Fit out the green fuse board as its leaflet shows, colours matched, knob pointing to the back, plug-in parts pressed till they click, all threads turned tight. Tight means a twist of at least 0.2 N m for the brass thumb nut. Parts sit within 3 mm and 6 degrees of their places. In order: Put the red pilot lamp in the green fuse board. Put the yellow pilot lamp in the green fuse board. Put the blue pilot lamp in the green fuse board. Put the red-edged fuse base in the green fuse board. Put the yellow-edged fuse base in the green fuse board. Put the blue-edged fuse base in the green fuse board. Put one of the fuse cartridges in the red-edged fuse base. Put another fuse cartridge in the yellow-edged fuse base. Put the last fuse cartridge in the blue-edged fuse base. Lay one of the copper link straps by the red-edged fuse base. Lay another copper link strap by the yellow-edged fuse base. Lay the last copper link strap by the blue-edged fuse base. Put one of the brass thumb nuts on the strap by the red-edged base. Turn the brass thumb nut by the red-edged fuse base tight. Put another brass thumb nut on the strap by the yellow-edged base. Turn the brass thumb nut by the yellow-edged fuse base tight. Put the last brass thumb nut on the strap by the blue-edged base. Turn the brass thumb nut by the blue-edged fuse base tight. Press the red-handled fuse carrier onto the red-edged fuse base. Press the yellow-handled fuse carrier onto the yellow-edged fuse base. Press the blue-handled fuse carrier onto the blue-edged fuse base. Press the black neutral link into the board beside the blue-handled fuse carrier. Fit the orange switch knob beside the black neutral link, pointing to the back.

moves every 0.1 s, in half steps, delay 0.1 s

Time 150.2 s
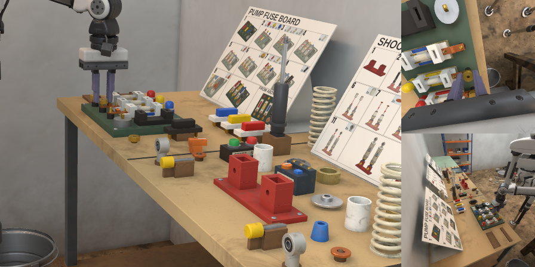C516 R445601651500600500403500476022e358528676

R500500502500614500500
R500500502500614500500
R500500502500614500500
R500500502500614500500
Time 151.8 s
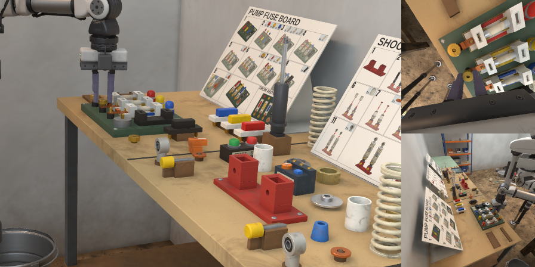C516 R445601651500600500599500513022e358547679

R500500502500612500500
R500500502500612500500
R500500502500612500500e502520502
R500500502500612500500
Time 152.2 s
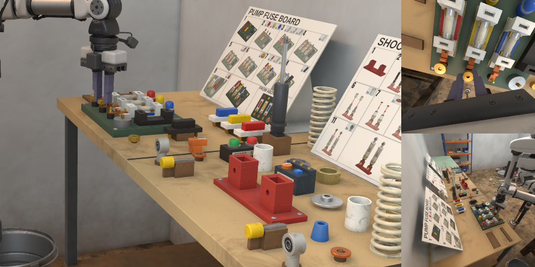C516 R445601651500600500569500428022e358551679

R500500502500612500500
R500500502500612500500
R500498502500604500511
R500498502500566500500
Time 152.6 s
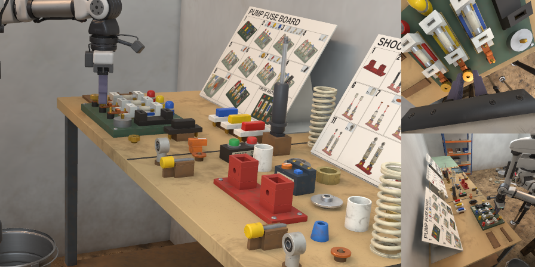C516 R445601651500600500495500400022e359553679

R500498502500524500500
hold
R500500500
hold
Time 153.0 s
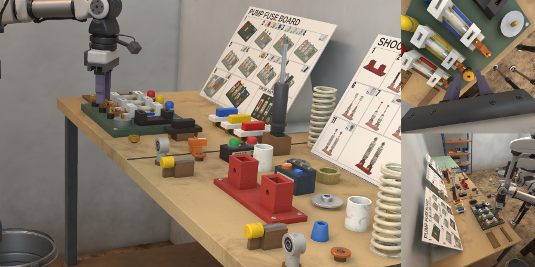C516 R445601652500600500485500401033e359553679

R500500500500492500500
R500500500500450500500e498500500
R500500500500406500500
R500500500500384500500
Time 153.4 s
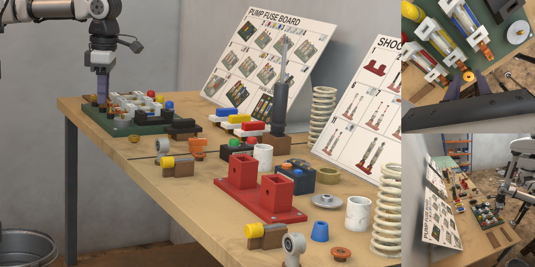C516 R445601652500600500520500402033e359553679

R500500500500380500500
R500500500500380500500
R500500500500380500500e502494500
R500500500500380500500
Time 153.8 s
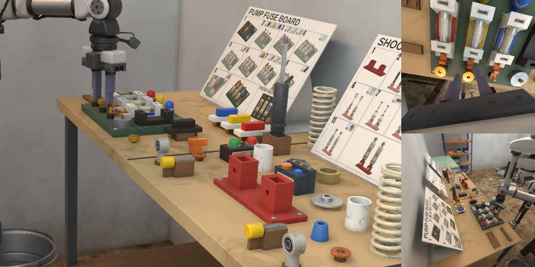C516 R445601652500600500589500455033e358550679

R500500500500380500500
R500500500500380500500
R500500500500380500500
R500500500500380500500
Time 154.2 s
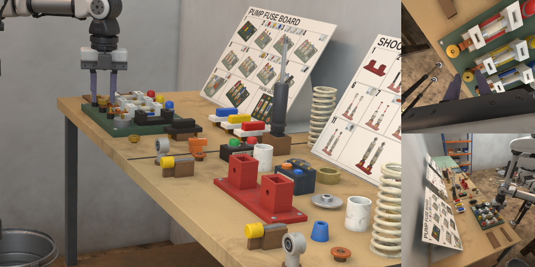C516 R445601652500600500591500541033e358547679

R500500500500378500500
R500500500500378500500
R500500500500380500500
R500500500500380500500
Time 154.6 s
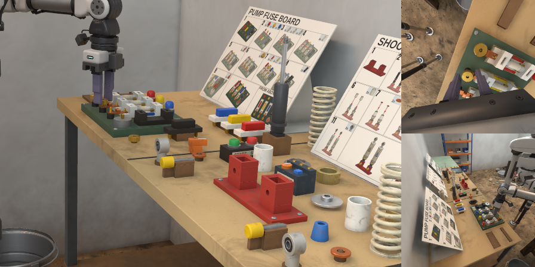C516 R445601652500600500535500594033e358543679

R500500500500380500500
R500500500500380500500
R500498500500380500500
R500500500500380500500
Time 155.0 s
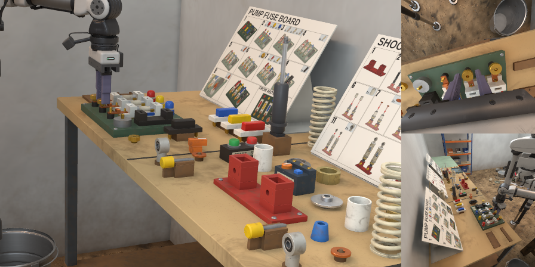C516 R445601652500600499439501579033e358537678

R500500500500380502500
R500500500500380502500
R500500500500380500500
R500500500500380500500
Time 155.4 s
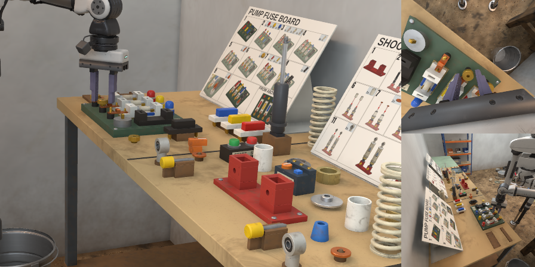C516 R445601652500600499400500502033e358532677

R500500500500380500467
R502500500500380500500
R500500500500388502500
R500498500500430502500
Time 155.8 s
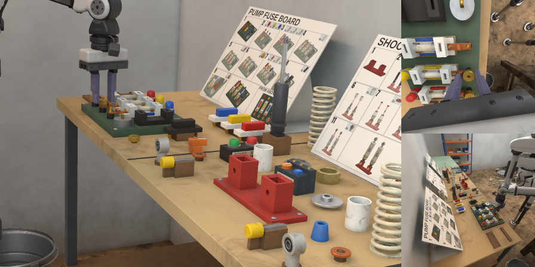C516 R445601651500600499427500431025e358527676

R502498502502474500500
hold
hold
hold
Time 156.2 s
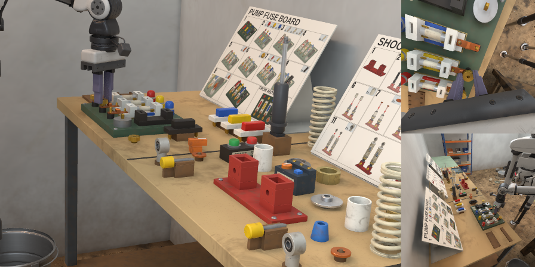C516 R445601651500600500444500417023e359524675

hold
R500500502500550500500
R500500502500600500500
R500500502500620498500
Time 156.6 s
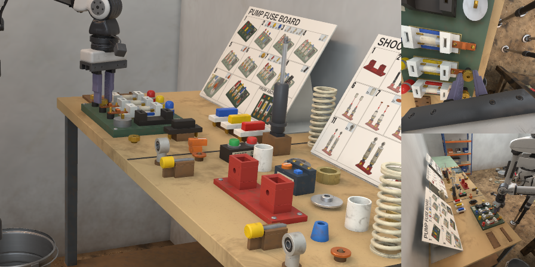C516 R445601651500600500419500442023e359526676

R500500502500622498500
R500498502500622500500e498536509
R500498502500622500500
R500498502500622500500
